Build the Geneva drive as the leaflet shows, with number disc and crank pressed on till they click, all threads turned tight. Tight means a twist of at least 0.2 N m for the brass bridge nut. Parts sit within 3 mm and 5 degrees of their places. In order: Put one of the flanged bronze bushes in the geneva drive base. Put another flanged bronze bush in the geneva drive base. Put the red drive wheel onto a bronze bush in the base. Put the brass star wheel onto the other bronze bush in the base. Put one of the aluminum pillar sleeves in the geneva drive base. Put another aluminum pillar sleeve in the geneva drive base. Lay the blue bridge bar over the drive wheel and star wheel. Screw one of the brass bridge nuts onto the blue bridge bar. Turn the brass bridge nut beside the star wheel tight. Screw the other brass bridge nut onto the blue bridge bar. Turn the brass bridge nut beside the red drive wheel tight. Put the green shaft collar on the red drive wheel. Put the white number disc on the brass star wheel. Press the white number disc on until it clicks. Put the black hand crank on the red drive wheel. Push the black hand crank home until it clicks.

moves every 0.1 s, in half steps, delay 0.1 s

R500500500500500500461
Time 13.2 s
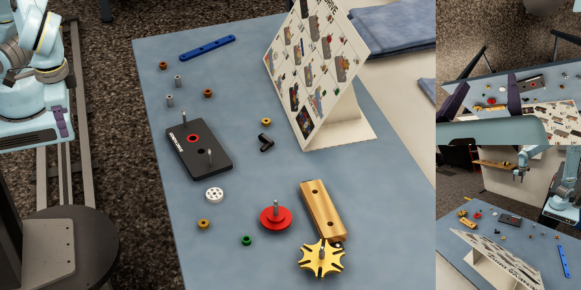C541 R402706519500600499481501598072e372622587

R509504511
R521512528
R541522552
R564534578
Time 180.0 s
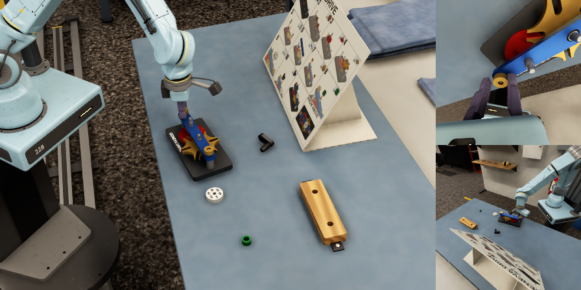C541 R461749564500600501498501400030e415646606

R502468490499500498500
R504448480500500496500
R514456448500500489500
R526476407499500483500
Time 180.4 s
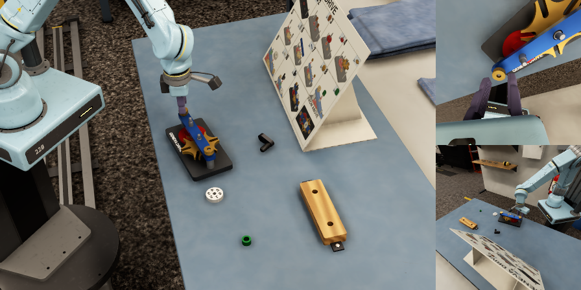C541 R461742561501600501498501400030e412643605

R533494380499500478500
R535502370500500476500
R536506372500500476500
R537506369499500474500
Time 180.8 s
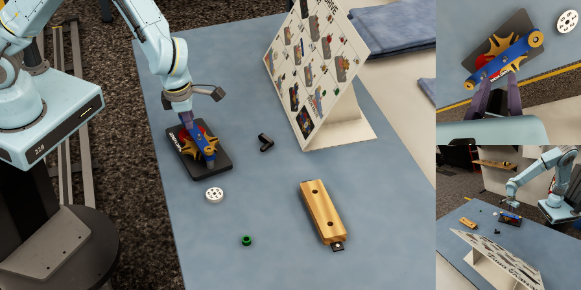C541 R468740537516599500498500400030e414645589

R536504367499500474500
R536504367501500473500
R536506367500500471500
R536506367498500472500
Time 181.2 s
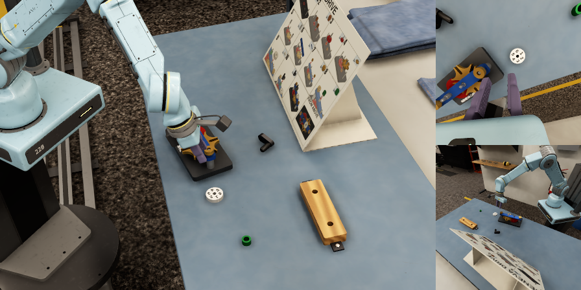C541 R476740509534594500498501400030e417652566

R538504366498500472500
R536506367499500474500
R533516388499500478500
R533530417499500483500
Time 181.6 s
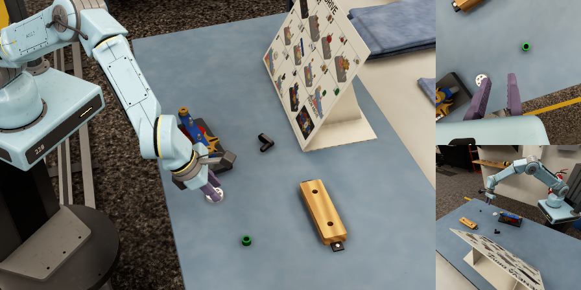C541 R483741480551586499498500400030e416667543

R529546454500500489500
R524558485
R520552500
R514536502
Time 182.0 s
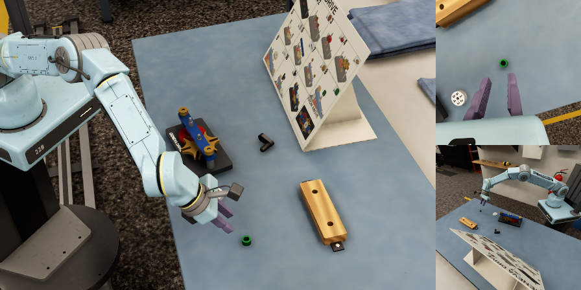C541 R489750468558581499498501400030e416682532

R507518501
hold
hold
hold
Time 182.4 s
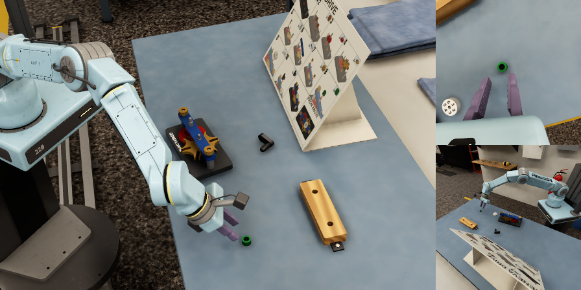C541 R491755468558581499498500400030e418686531

hold
R509510500499500498500
R518522501
R524532500
R524534500
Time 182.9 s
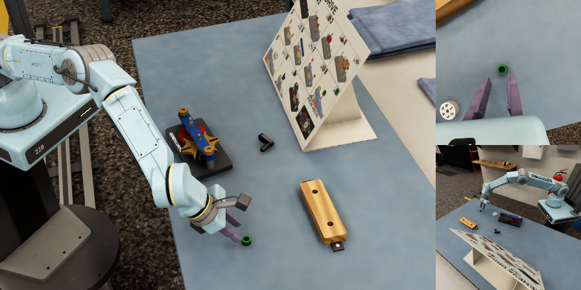C541 R493758468559581499498500400030e418688531

R519526502
R510514502
R505506502
hold
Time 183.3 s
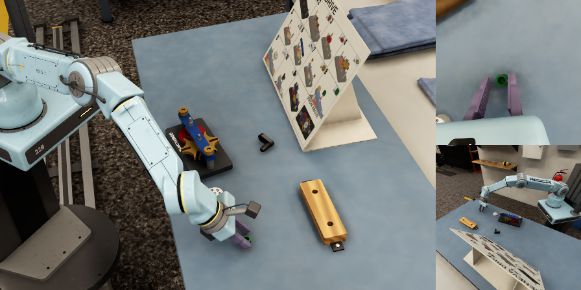C541 R497763469559581499498500400030e420695530

hold
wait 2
R500500500500500500470
hold
hold
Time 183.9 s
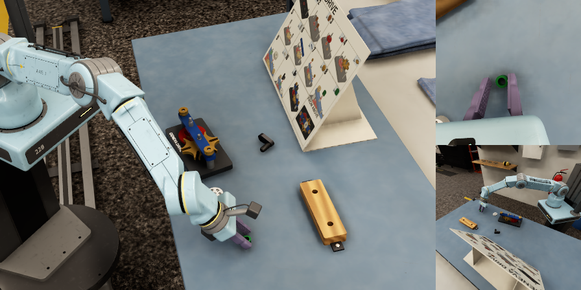C541 R497763469559581499498500400030e420695530

hold
hold
hold
R500492500
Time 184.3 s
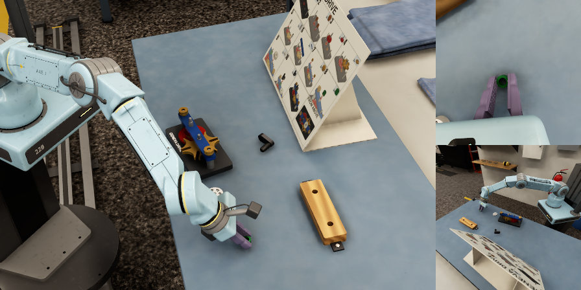C541 R497763469559581499498500400019e420695530

R500480500
R496462506500498500500
R492440517
R488424541500494500500
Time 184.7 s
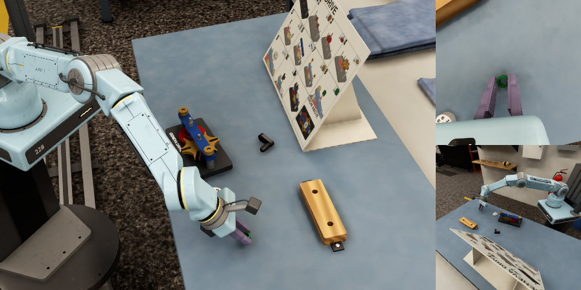C541 R497759469559581499499500400018e420692531

R479424569500490500500
R471430590500486500500
R464446604501484502500
R462464614501484502500
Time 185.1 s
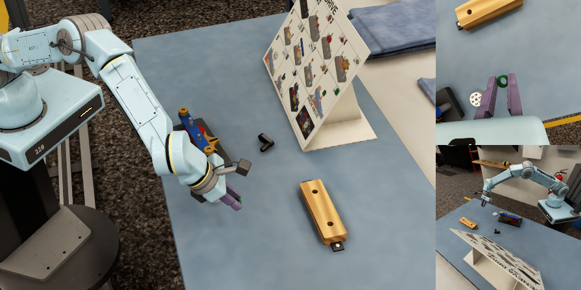C541 R492743482559580503505500400018e417670541

R462480618500484500500
R460488615500484500500
R461492612501482502500
R461494612501482502500
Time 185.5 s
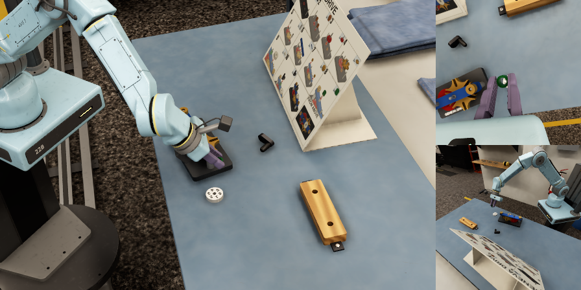C541 R484737507559580510517499401018e409651554

R463494616501484502500
R462492614500484500500
R461492612500484500500
R462498605500484500500
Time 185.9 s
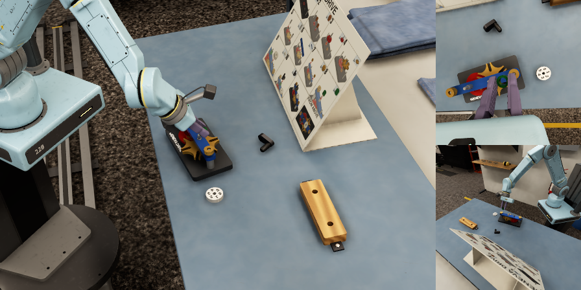C541 R475735532557581517529499404018e401639563

R470512588501486502500
R477522565501490502500
R488526536
R497522512
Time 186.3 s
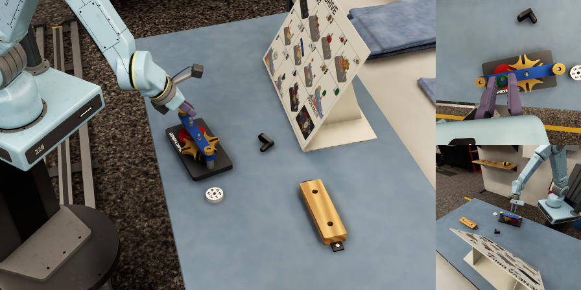C541 R468737552555581522539499408018e396634569

hold
hold
hold
R500500500
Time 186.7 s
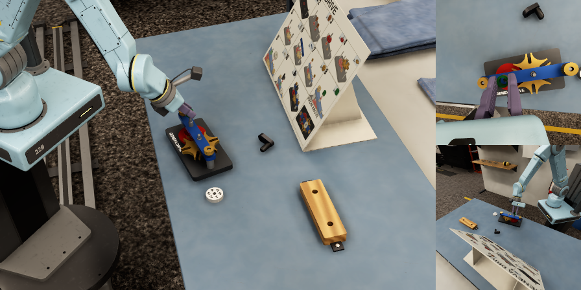C541 R468740553554581523539500408018e397635569

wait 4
R500502500
R500506500
R499510498
R499510498e509506500
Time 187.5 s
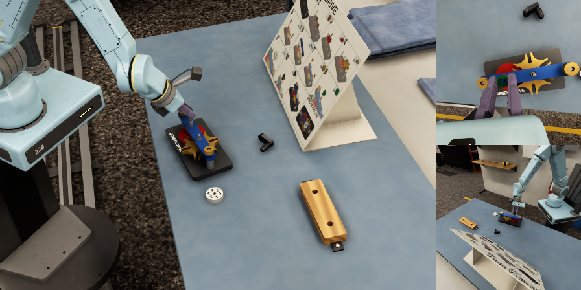C541 R468741553554581523539500408018e398635569

R500510500
R501510502
R500510500
R497512499
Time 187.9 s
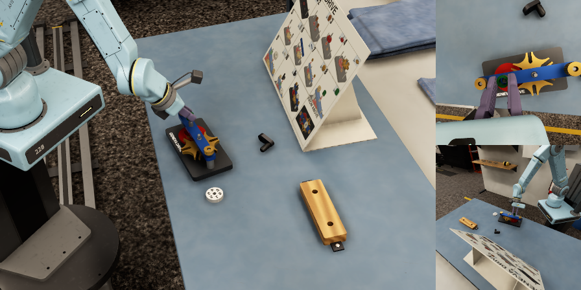C541 R468743553554581523539499408018e399636568

R500512500
R500512500502500499500
R500510500
R500510500
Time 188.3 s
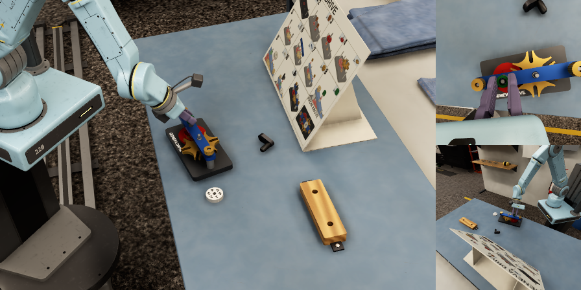C541 R468746553554581523539500408018e401638567

R500512500
R500512500
R500508500
R500506500
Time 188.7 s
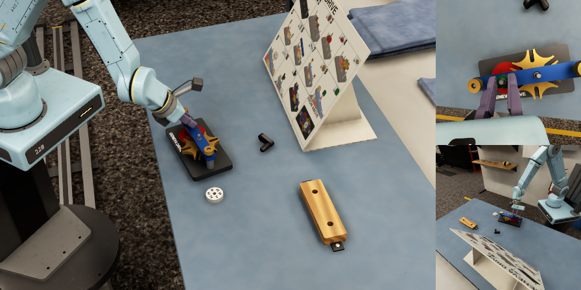C541 R468748553555581523539500408018e402639566

hold
hold
hold
R500500500
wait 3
R500500500500500500510
R500500500500500500508
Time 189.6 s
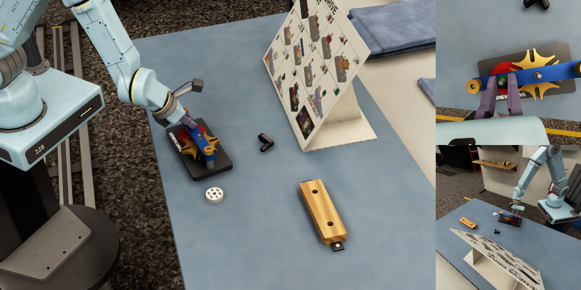C541 R468749553555581523539500408018e402639566

hold
hold
R500498500
R501494497
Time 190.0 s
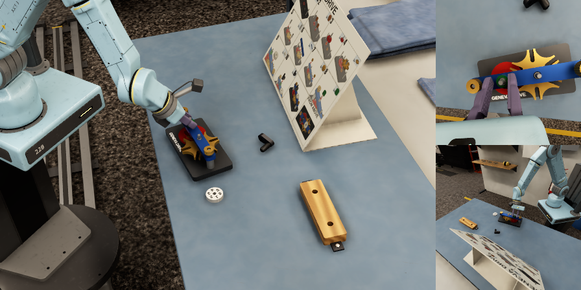C541 R468749553555581523539500408027e402639566

R502482495498498501500
R502462490499496503500
R507454481496490506500
R516470462492480512500e519506522
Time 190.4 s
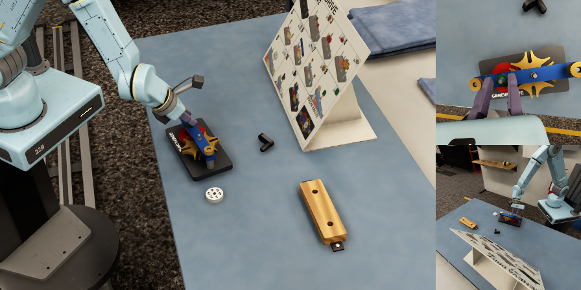C541 R468744552553581524540500409027e400637567

R522486446490472518500e543526518
R524498432487464524500e552542498
R527506415479456527500
R530512407475452527500
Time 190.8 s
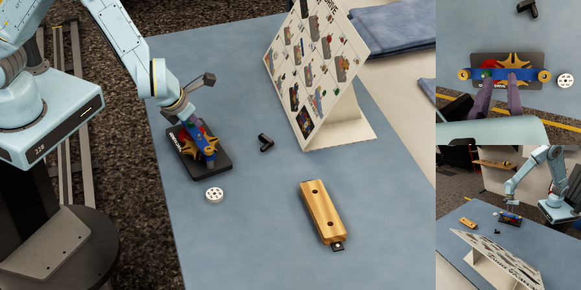C541 R472739541537589527558500419027e407642570

R532512402472452526500
R532510397469450523500
R535510398467450519500
R532518415472458515500
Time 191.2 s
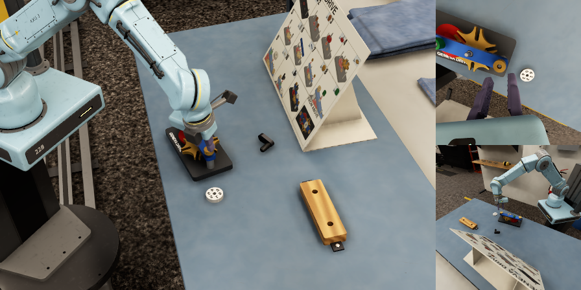C541 R479742520511598516584500445027e419658562

R524532436478470510500
R514546463486482504500
R507554486
R504550498497498499500
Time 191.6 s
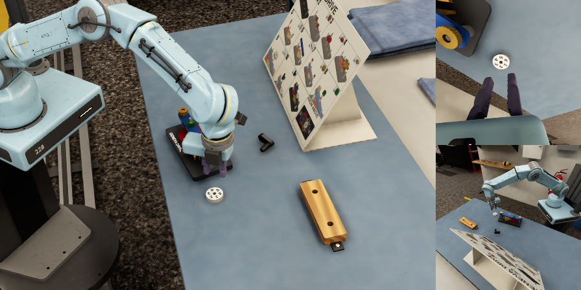C541 R484748505500600501594501467027e426672556

R501536502
R499518503
R500506500
R500502500
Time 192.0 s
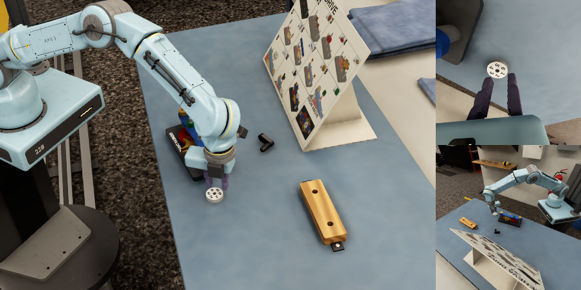C541 R484756505500600500595500468027e428675556

hold
hold
hold
R499520498500500500523
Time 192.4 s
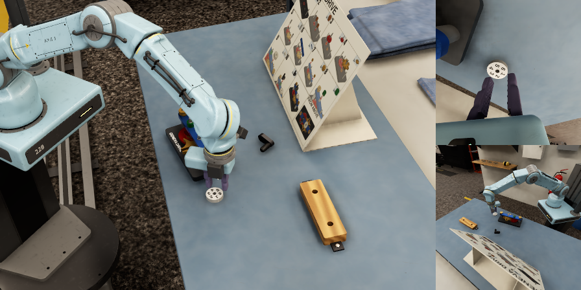C541 R484757505500600500595500468027e428675556

R499538498
R497540499
R496526502
R496514502
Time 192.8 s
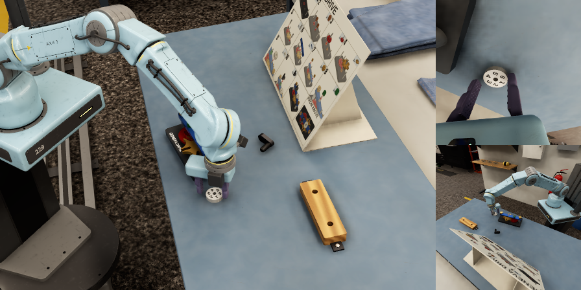C541 R484763505500600500595500468050e429678555

hold
R500500500
hold
hold
R500500500500500500460
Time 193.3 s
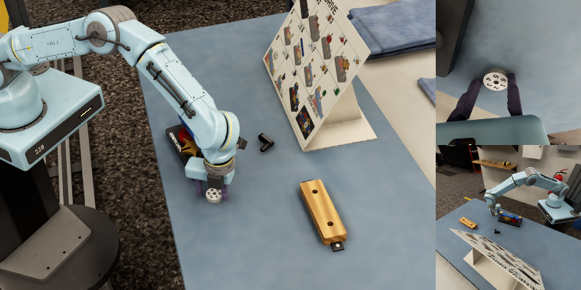C541 R484764505500600500595500468050e429679555

R500500500500500500460
R500500500500500500460
R500500500500500500461
hold
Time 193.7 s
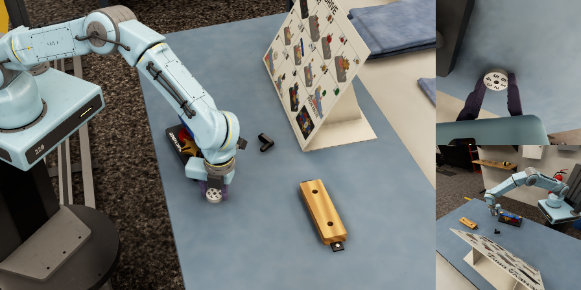C541 R484764505500600500595500468038e429679555

hold
R500498500
R500486500
R500468500500498500500
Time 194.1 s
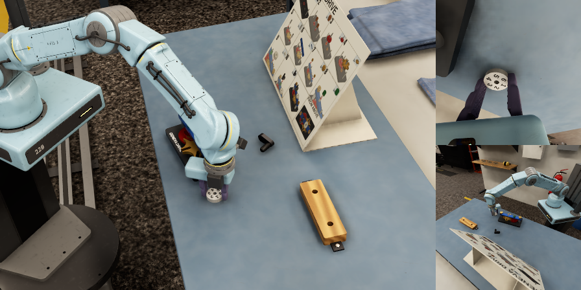C541 R484764505500600500595500468038e429679555

R497444508500490500500
R496426520500480500500
R490418542500458500500
R483422560500436500500
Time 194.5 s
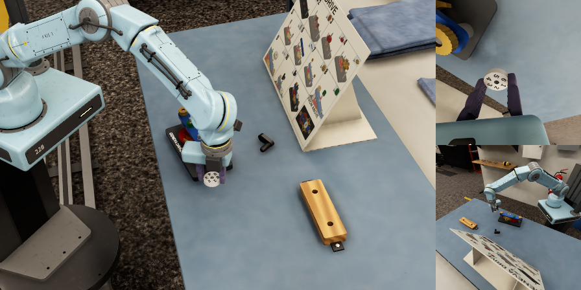C541 R483751508500600500598500479038e426671557

R479440571500424500500
R479464575500420500500
R480484577500418500500
R480492577498418501500
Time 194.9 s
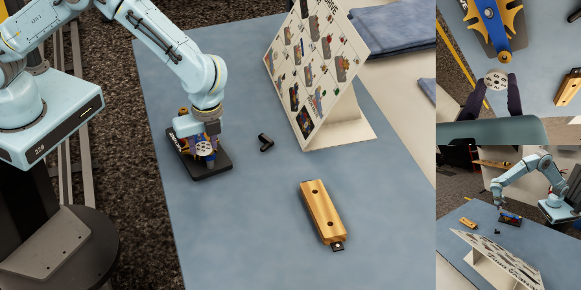C541 R479740524501600500593499537038e418655564

R479494575498418501500
R479496575500420500500
R481506566500430500500
R485520555500442500500
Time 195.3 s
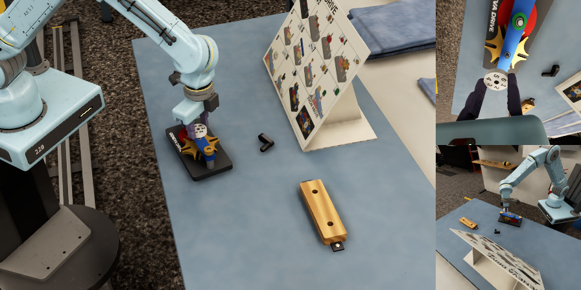C541 R474739541501600499555500584038e411646569

R491528533500466500500
R497526512500486500500
R499516503
R500506500
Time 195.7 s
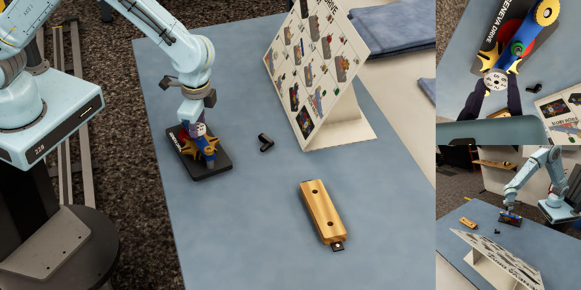C541 R473744547501600499534501594038e410645570

hold
hold
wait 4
R502502499
R502506499501500502500
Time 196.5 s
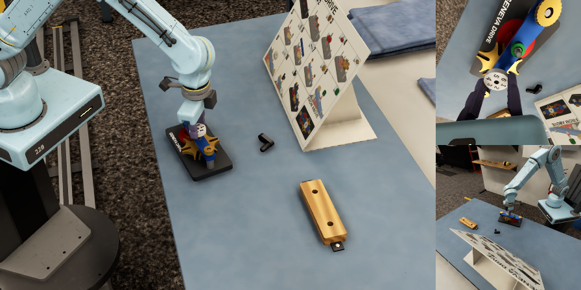C541 R473744547501600499535501594038e411645570

R501510497
R501510497
R502510499
R500510500
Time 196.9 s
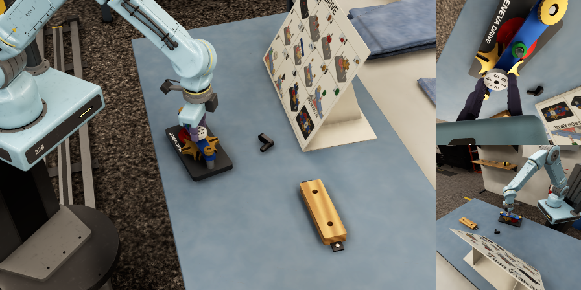C541 R473747546500600500535500594038e412646569

R500512500
R500510500
R500508500
hold
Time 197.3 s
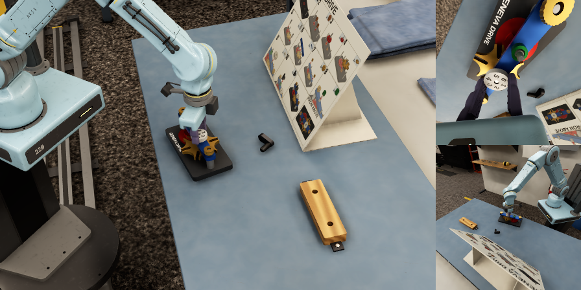C541 R473749546500600500535500594038e413647569

R500502500
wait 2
R500506500
R500510500
R500516500
R500522500
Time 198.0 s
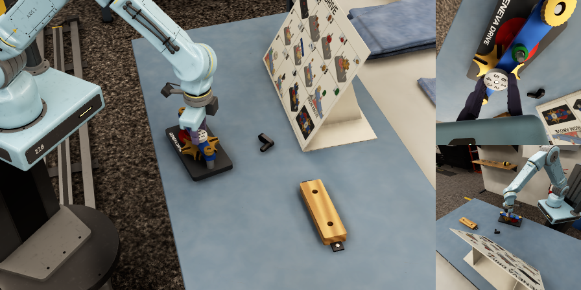C541 R473749546500600499535501594038e413648569

R500522500502502499500
R500522500
R500518500
R500512500
R500506500
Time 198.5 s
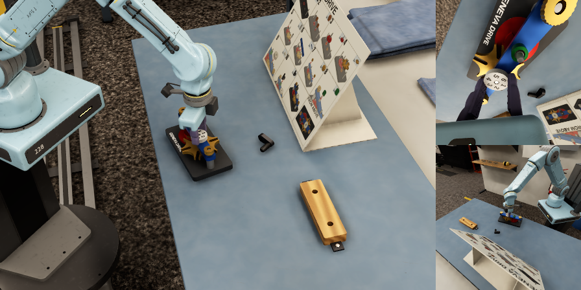C541 R473749546501600498535501593038e413648570

R500500500503500501500
R500498500
hold
hold
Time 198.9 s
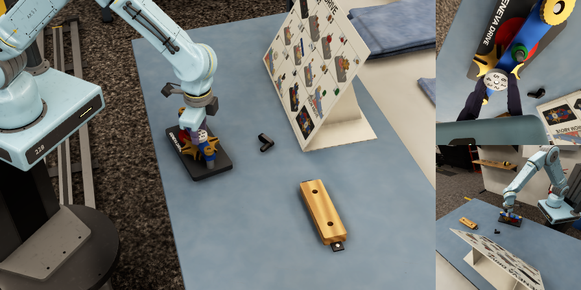C541 R473749546500600500535500593038e413648569

hold
hold
R501498502500498500510
R502494504500498500509
R502488504
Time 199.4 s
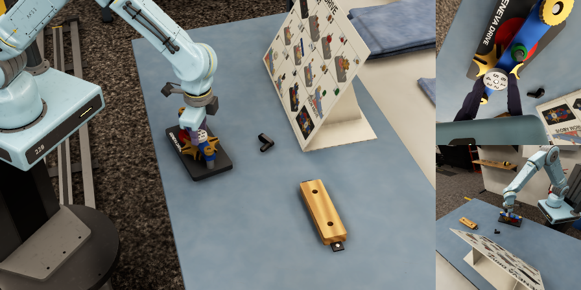C541 R473749546500600500535500594046e413647569

R501484502
hold
hold
R500500500
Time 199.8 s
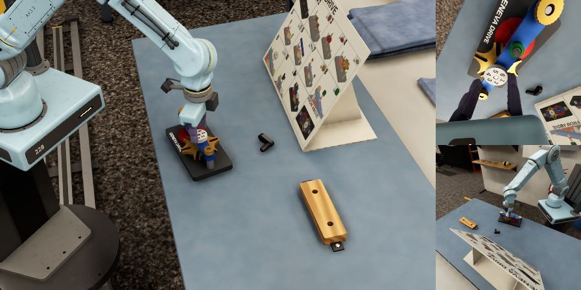C541 R473746547500600500535500594047e412646570

hold
R500500500500500500479
R498500496
R497500493
R496500491
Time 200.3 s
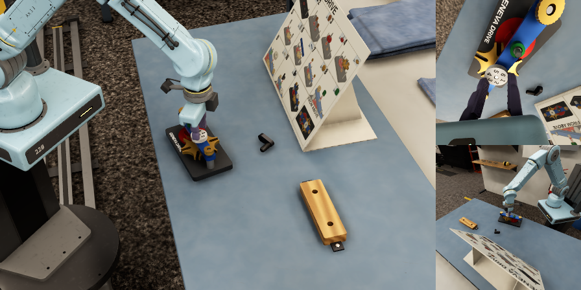C541 R473746546500600500535500594028e412646569

R496502491
R498506495
R499512498
R500516500
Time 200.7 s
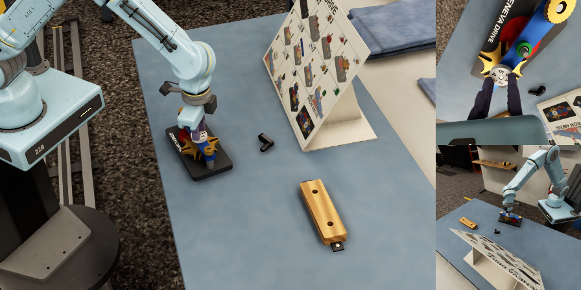C541 R472747545500600500535500594026e412646568

R500522500
R500528500
R500532500
R500534500
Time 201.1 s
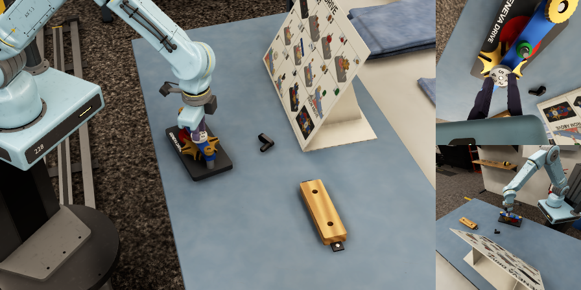C541 R472747545501600499535501594026e412647568

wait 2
R500526500
R499516498
R499504498
R499498498
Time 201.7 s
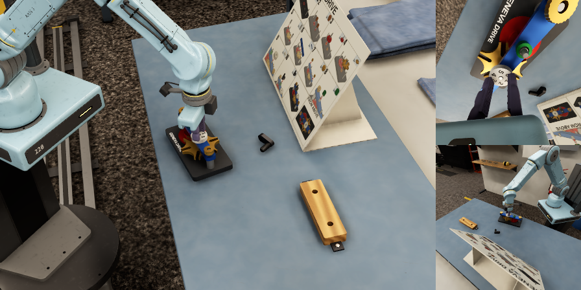C541 R472747545500600499535501594026e412647569

R500494500
R501492502
hold
hold
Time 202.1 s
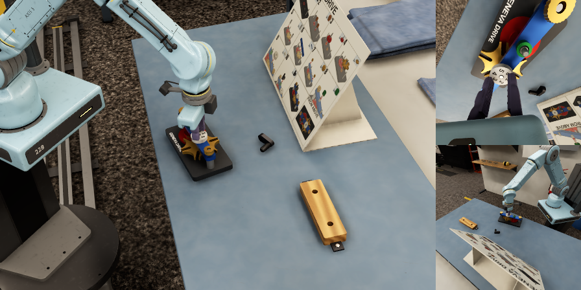C541 R472746545500600500535500594026e411646568

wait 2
R501500502500500500523
R502500504
R503500507
R502500510
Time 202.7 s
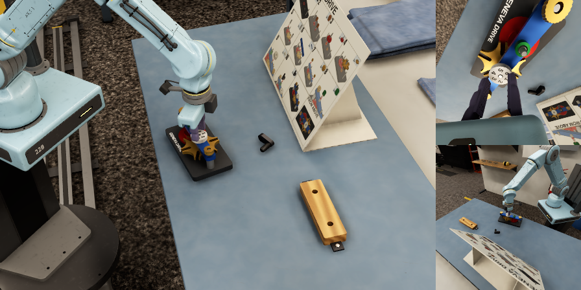C541 R473746545500600500535500594038e411646569

R501502508
R502504504
R501512502
R500516500
